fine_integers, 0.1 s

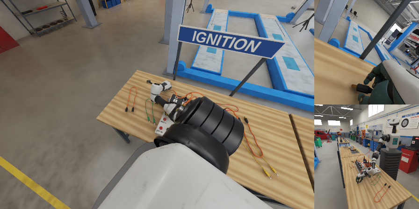R 383 -642 27, 4 -34 -94, -6 -94 34, 12, tips 15 28 124, 16 66 125, 6 44 74, -10 40 66, -22 39 59. Base. Head -52 55. Camera 35 -63 736, 35 -45 -82, -79 -61 0
38266,-64201,2712,27939,-762,717,1220,1545,2771,12399,1573,6608,12534,648,4372,7430,-997,3989,6572,-2158,3892,5926,0,0,0,-9127,9612

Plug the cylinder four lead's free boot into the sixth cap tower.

38258,-64181,2679,27944,-761,712,818,1544,3058,12399,1573,6217,12534,641,4394,7381,-1002,3986,6563,-2137,3890,5937,-21,-6,0,-9124,9612
